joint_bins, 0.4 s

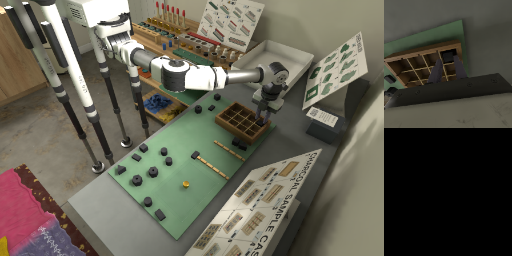R joints 15 93 -95 64 -86 87 -33, 863 183 867, 0 0 -100, 99 -15 0, 28. Torso joints 615. Base. Camera 995 -563 1526, -38 58 -72, 82 56 2

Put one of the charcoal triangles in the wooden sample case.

149 134 133 143 130 133 71 64 128 128 128 128
